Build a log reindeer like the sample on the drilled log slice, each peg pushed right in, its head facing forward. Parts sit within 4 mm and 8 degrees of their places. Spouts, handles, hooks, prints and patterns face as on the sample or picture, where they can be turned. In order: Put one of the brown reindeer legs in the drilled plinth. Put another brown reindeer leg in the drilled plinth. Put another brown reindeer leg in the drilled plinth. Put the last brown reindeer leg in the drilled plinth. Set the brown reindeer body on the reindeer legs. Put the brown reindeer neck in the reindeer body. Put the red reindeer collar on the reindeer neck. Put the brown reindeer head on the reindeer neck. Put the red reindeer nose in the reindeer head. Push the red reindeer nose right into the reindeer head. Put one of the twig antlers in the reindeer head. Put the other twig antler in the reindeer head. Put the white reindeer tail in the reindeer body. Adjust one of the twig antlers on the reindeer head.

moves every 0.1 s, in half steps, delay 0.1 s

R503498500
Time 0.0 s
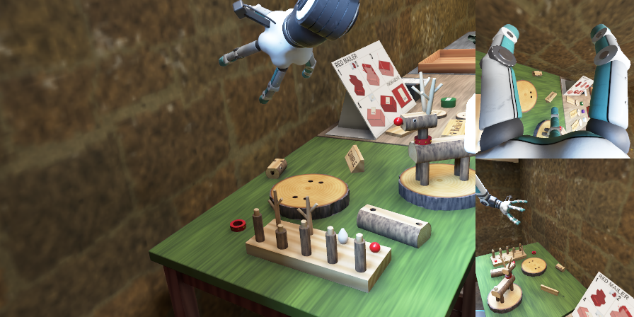C522 R506537473469533589594501533158t500410647i585472647m553573647r447573647l415472647e590437418

R503500500499500502500t500504500i496501500m498497500r502497500l504501500
R502500501495502506500t500507500i493502500m496494500r504494500l507502500
R500502500489506511500t500510500i491503500m494492500r506492500l509503500
R500504497483508515500t500510500i491503500m494492500r506492500l509503500
R498506496477510520500t500508500i490503500m494492500r506492500l509503500
R498508496473512522500t500506500i490503500m494492500r506492500l510503500
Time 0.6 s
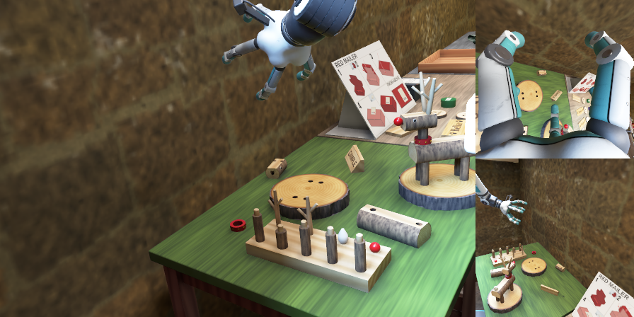C522 R505539472469540586595516527136t500424647i572476647m545561647r455561647l428476647e592437419

R497508498473512525500t500505500i490504500m494491500r506491500l510504500
R497510498473514525500t500506500i490504500m494491500r506491500l510504500
R496510495473514525500t500507500i490504500m494491500r506491500l510503500
R496510495473516525500t500507500i490503500m493491500r507491500l511503500
R498512496473516525500t500508500i489503500m493491500r507491500l511503500
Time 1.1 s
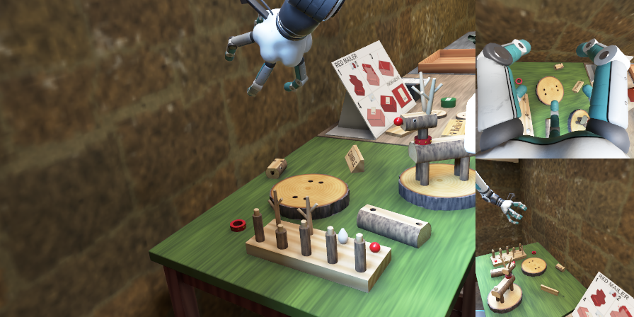C522 R503542471469554579591542507107t500434647i557482647m535548647r465548647l443481647e595436420

R497514498473518522500t500508500i489503500m493491500r507491500l511504500
R498514496473518522500t500509500i489504500m493491500r507491500l511504500
R498514496475520523500t500508500i489504500m493491500r507491500l511504500
R500514497476520522500t500509500i489504500m493491500r507491500l511503500
R497516498476520522500t500510500i489503500m493490500r507490500l511503500
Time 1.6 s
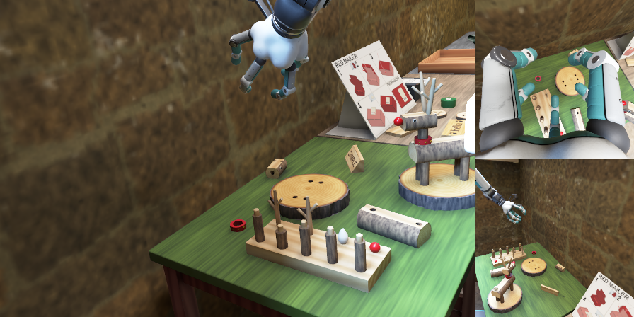C522 R502546469470564570580557482079t500446647i542487647m526536647r474536647l458486647e595436421

R497516498476522522500t500511500i489503500m493490500r507490500l511504500
R498516496476524522500t500511499i489503499m493490499r507490499l511504499
R498516496477524520500t500511499i489504499m493490499r507490499l511504499
R498516496477524520500t500511500i489504500m493491500r507491500l511504500
R497516498477524520500t500511500i495502500m497496500r503496500l505501500
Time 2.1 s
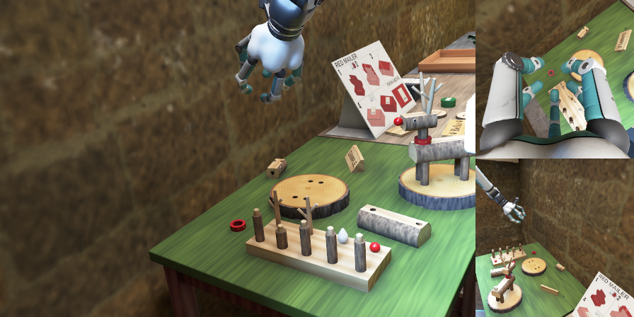C522 R501552468471574561559564451040t500465646i524492647m514520647r485520647l476492647e594436422

R497514498478526519500t500511500i495501500m497496500r503496500l505501500
R500516497478526519500t500511500i497501500l503501500
R500516497478526519500t500503498i494502497m496494497r504494497l506502497
R498516496478528519500t500512494i480507489m488483489r512484489l520507489
R498516496479528517500t500502500i500500501m501500500r499500500l500500501
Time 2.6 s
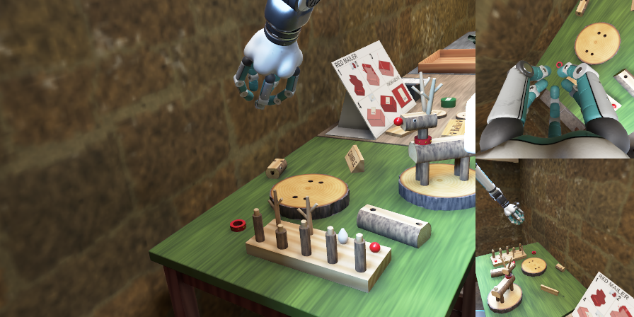C522 R499556467471580553535560429022t500477645i517494645m510514645r490514645l483494645e591437423

R498518496481528515500t500503499i496501498m498497498r502497498l504501498
R497516498481530515500t500511494i485506490m491487490r509487490l515506490
R497516498481530515500t500499502i506498503m503505503r497505503l494499503
R498516496481530515500t500500501i500501500m499499500r501499500l500501500
R498518496481532515500t500496503i506500503m503504503r498504503l494499503
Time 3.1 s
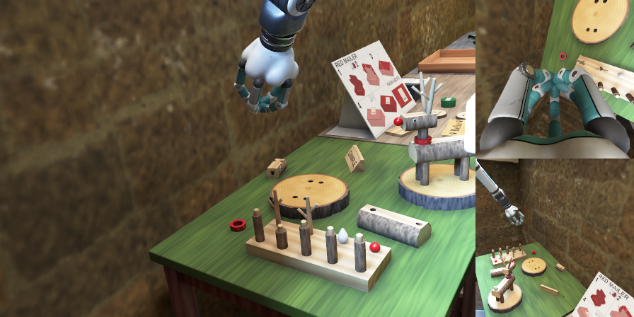C522 R498562465473585545502547412013t500483645i512495644m508511644r492511644l488496644e588438424

R498518496482532514500t500497502i507498503m504506503r496505503l493498503
R498516496483532512500i507498503m504506503
R498516496483532512500r497504502
R498518496483532512500
R498518496483534512500
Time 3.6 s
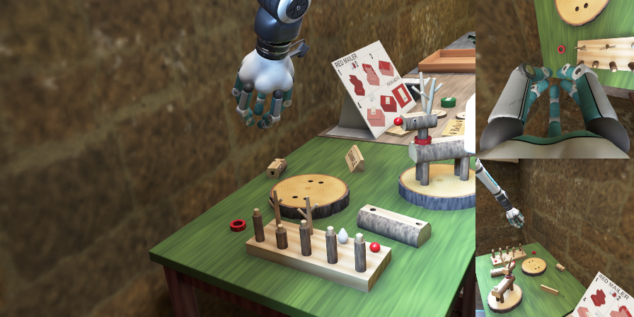C522 R497567464475588540473533410022t500480646i518494646m511516646r489515646l482494646e584440426

R498516496484534511500
R498516496485532509500
R498514496487530507500
R500512497488526506500
R500514497488526506500
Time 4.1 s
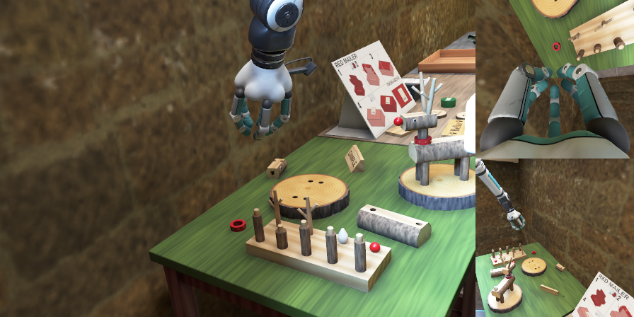C522 R495571463479591534444517419023t500480647i519494646m511516646r488516647l481494647e579442427

R500516497487530507500
R497516498487534507500
R497516498488536506500
R498518496488536506500
R498518496486536505500
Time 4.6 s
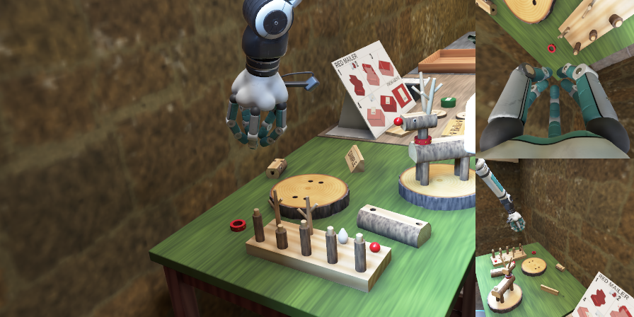C522 R494576462483594529422505438023t500480647i519494646m511516646r488516647l481494647e574445428

R498516496486536505500
R500518497486536505500
R497518498489538504500
R498518496489538504500
R498516496488536503500
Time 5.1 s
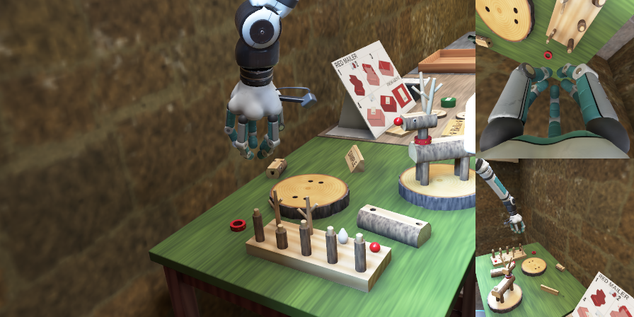C522 R493582461488596524405496468023t500480647i519494646m511516646r488516647l481494647e569448430

R500516497489536501500
R497518498489538501500
R497518498489538501500
R500518497489538501500
R500516497489536501500
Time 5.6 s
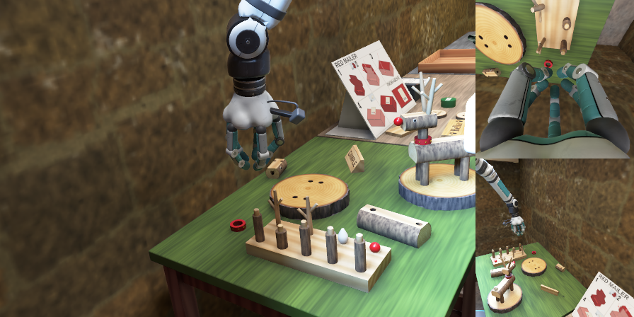C522 R492587459494598516400493504023t500480647i519494646m511516646r488516647l481494647e564452432

R500516497489536501500
R497516498492534501500
R500516497493530500500
R500512497493526500500
R501510498493524500500
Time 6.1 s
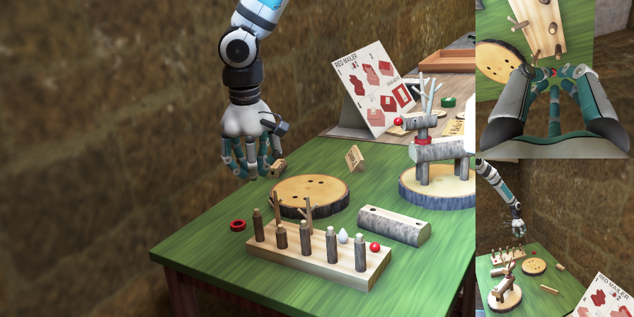C522 R491592458498600509406495535023t500480647i519494646m511516646r488516647l481494647e560456435

R500508500494524501500
R500508500494524501500
R501510498493524500500
R503512500493524500500
R500510500494524501500
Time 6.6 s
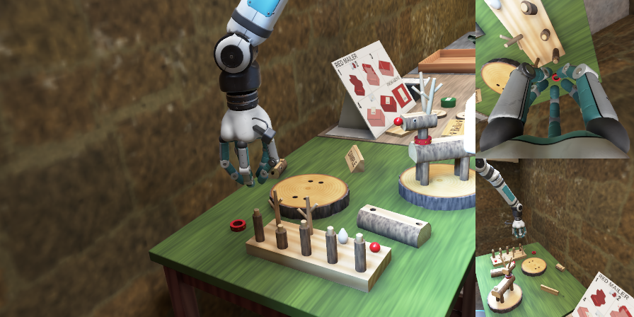C522 R490595458500600504416498555023t500480647i519494646m511516646r488516647l481494647e558458436

R500508500494518501500
R501504498496512499500
R503502500497508500500
hold
hold
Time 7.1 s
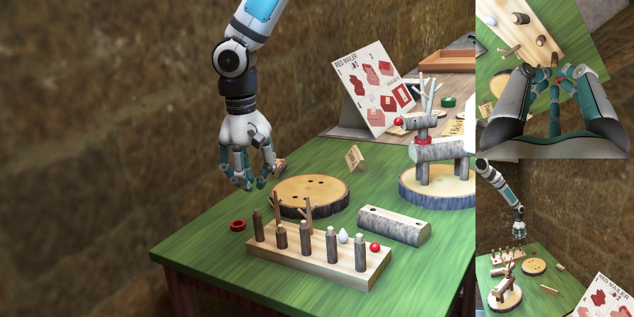C522 R490597458500600500425500566023t500480647i519494646m511516646r488516647l481494647e557460438

R503498500500500500500
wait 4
R504496501
R506496502
hold
hold
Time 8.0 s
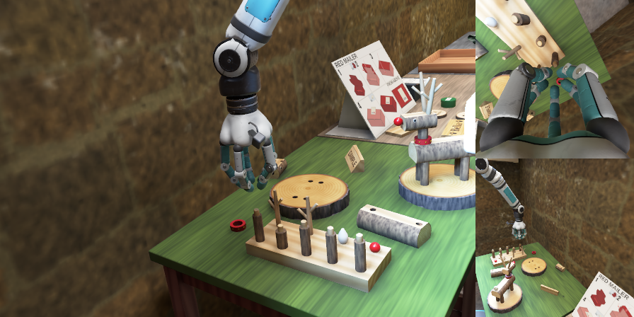C522 R490597458500600500425500566023t500480647i519494646m511516646r488516647l481494647e557459438

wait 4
R503506500
R503518500
R502538501
R502554501
R503558500
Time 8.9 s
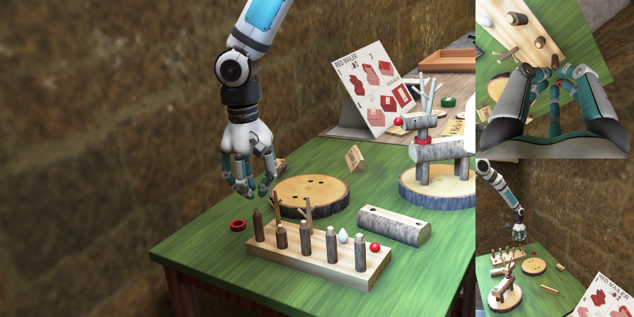C522 R490607458500600500425500566023t500480647i519494646m511516646r488516647l481494647e553464439

R503550500
R503538500
R503524500
R503510500
hold
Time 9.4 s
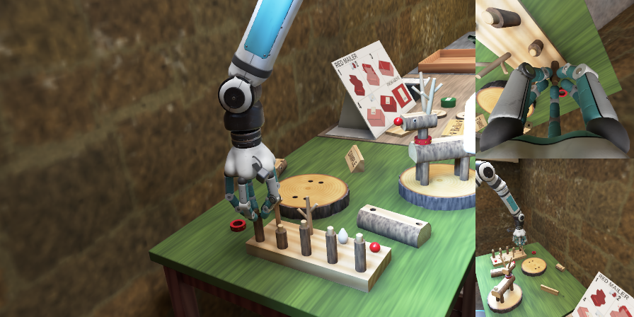C522 R490614458500600500425500566023t500480647i519494646m511516646r488516647l481494647e549470440

hold
Rt500502500i499500500m499499500r501499500l501501500
Rt500505500i496501500m497496500r503496500l505502500
Rt500505500
Rt500505500i496502500m497496500r503496500l505502500
Rt500505500i496502500m497496500r503495500l505502500
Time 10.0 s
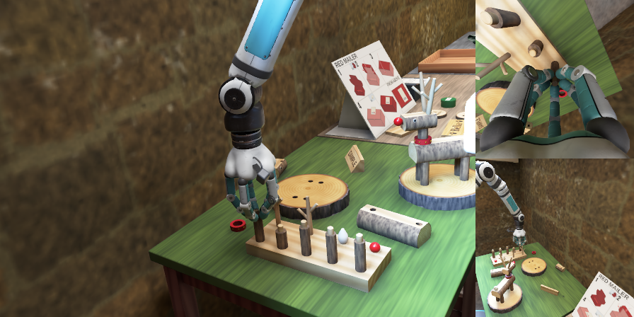C522 R490614458500600500425500566015t500485647i515495647m509513647r491513647l485495647e549470440

Rt500500499i495502500m500500499r500499500l501500500
Rt500503498i497501498m497496497r503496497l504501497
Rt500507496i492502495m494492494r506492494l509503494
Rt500506497i493502495m495493496
Rl507502497
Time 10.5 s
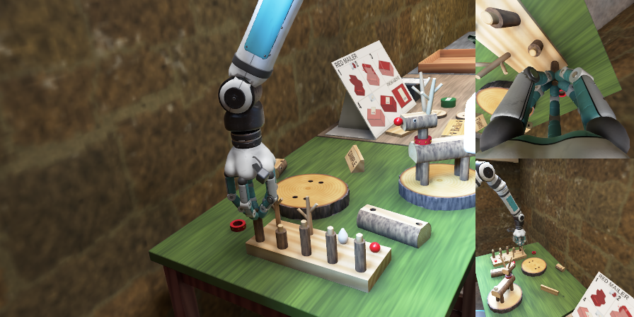C522 R490614458500600500425500566007t500488646i511496645m507510645r493509645l489496645e549469440

Rt500505498i494502497m496494497l507502497
Rt500506497i493503496m495493496r504494496l508503496
Rt500507496i492503495m494492495r505493496l509503495
Rt500508496i491503494m493491494r506492495l510504494
R504490501t500508495i489504493m492490493r506491494l511504493
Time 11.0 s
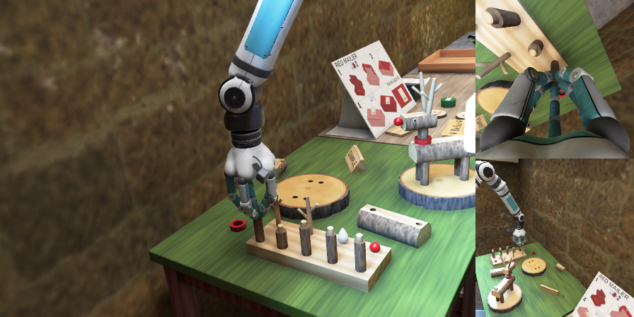C522 R490614458500600500425500566007t500488646i512496645m507509645r493509645l490496645e549469440

R503480502t500509495i488504493m491489492r507490493l512504492
R503468510502498504500
R504462521504496511500
R508462542507492518500
R511468561510488523500
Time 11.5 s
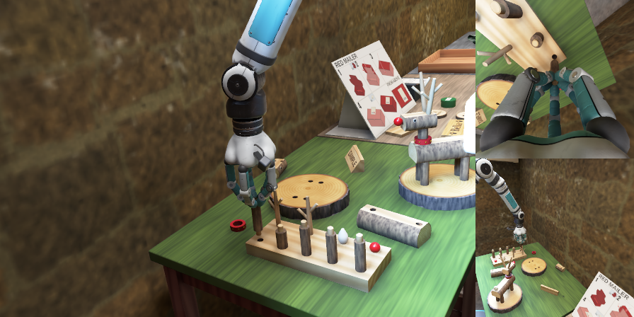C522 R491607462493600503423493563007t500489646i512496645m507509646r493509646l489496645e554463441

R515474579515484527500
R519480590520484526500
R527484596520484520500
R531486594519484515500
R535490582517486508500
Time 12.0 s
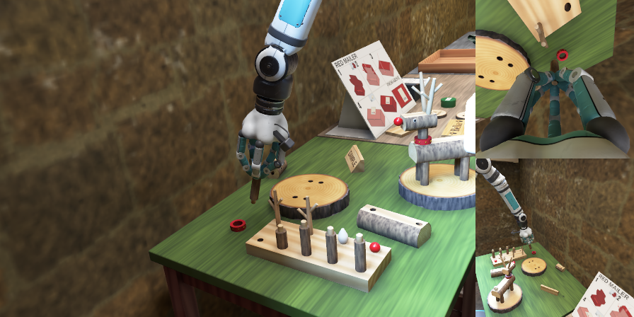C522 R495602486472595515418468548007t500489646i512496645m507509646r493509646l489496645e563458449

R534492567513488500500m492488491l513505492
R527494546508492496500
R522494534505494496500
R527496534502494494500
R539496545502492491500
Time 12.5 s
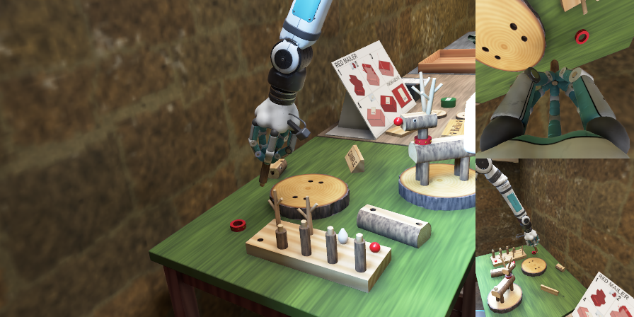C522 R502600499472594519414467539007t500489646i512496645m507509646r493509646l489497645e567457454

R553498559499488484500
R566498568494484478500
R573502566488484473500
R573506559484484472500
R565512547482486474500
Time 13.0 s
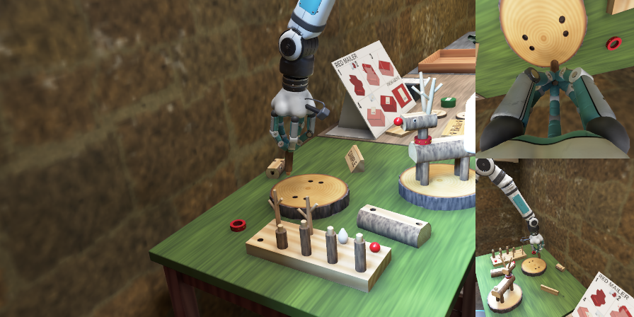C522 R521602517492599507404490527006t500489646i512496645m507509646r493509646l489497645e572460464

R552514535483488479500
R533518520490492487500i489504493m491487490r507491494l513504492
R517516511495496494500
R508510503
hold
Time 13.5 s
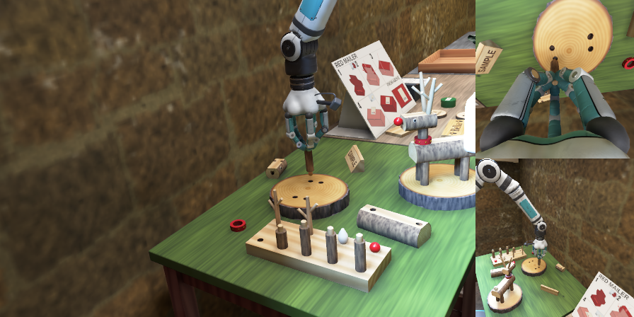C522 R527606521500600500402500522006t500489646i512496645m507509646r493509646l490496645e572466471

R503500500500500500500
R501498498
hold
hold
R503498500
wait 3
R501508498500500503500
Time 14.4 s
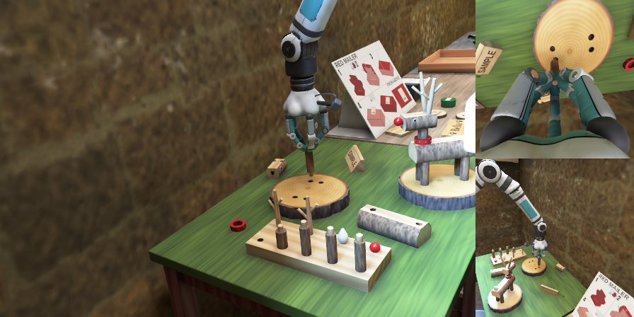C522 R527606521500600500402500522006t500489646i512496645m507509646r493509646l490496645e572466471

R502518497501500506500
R502524497
R501526498
R501526498
R502526497
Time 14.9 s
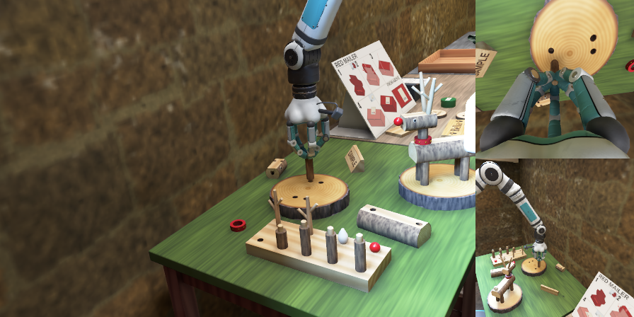C522 R527611520498600500402498522006t500489646i512496645m507509646r493509646l490496645e570469473

R504528498
R504528498
R505526496i487504492m492489492r508489492
hold
hold
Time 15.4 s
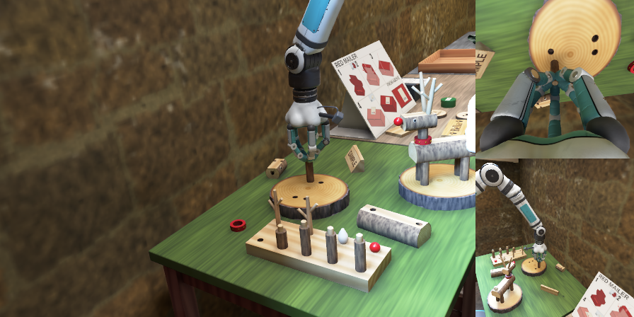C522 R527613520497600501402497522006t500489645i512496645m507509645r494509645l490497645e570470473

hold
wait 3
R504520498
R504512498
R504506498
R503500500t500506496i490503494m494492494r506492494l510503494
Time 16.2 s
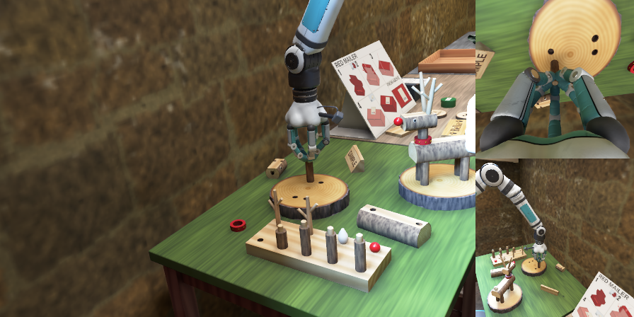C522 R527613520498600500402498522006t500489645i512496645m507509645r494509646l490497645e570470473

R503498500t500502499i497501498m498497498r502497498l503501498
Rt500499500i501500500m500501500r500501500l499500500
Rr499501500
Ri501500500m500501500l499500500
Rt500499500i501500500m501501500r499501500l499500500
Rt500497500i503499500m502502500r498502500l497499500
Rt500496500i503499500m503503500r498503500l497499500
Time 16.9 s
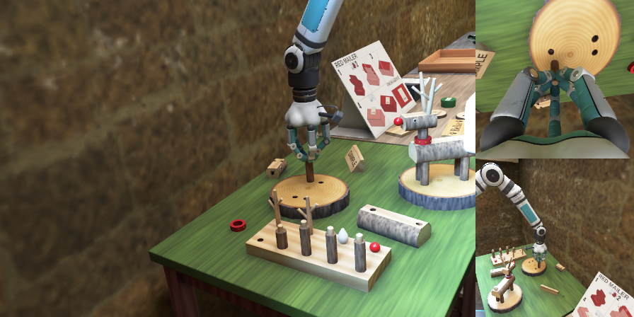C522 R527613520498600500402498522011t500486646i514496646m508511646r492511646l488496646e570470473

Rm502503500r498503500l496499500
Rt500497501i502499501r498503501l497499501
Ri502499501m501502501l497499501
hold
Rt500499500r499501500
hold
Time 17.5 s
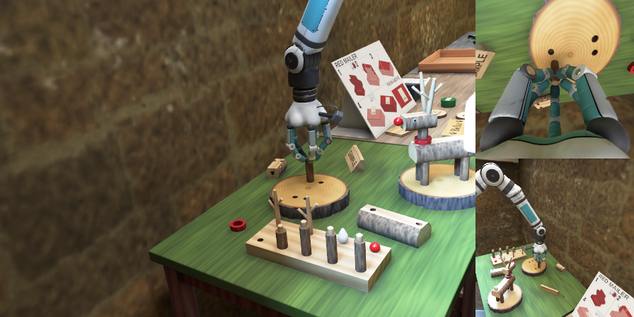C522 R527613520498600500402498522021t500481646i518494646m511515647r489515646l482494646e570470473

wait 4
R501500498
hold
hold
hold
R501486498
R502474497502500501500t500499500i501499500m501501500r499501500l499499500
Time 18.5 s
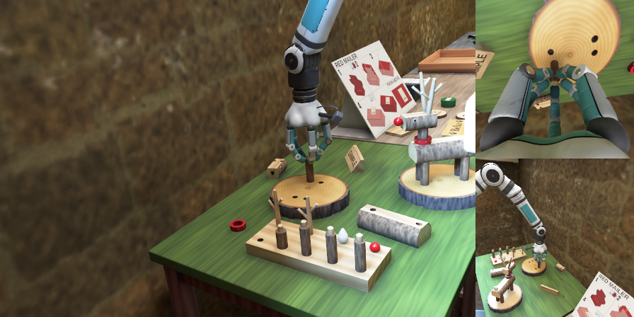C522 R527612520498600500402498522021t500481646i518494646m511515647r489515646l482494646e570469473

R501464486506500505500
R498458470511498509500
R494458442515496514500i501500500m500501500l499500500
R489462419518496519500
R488470405519496522500
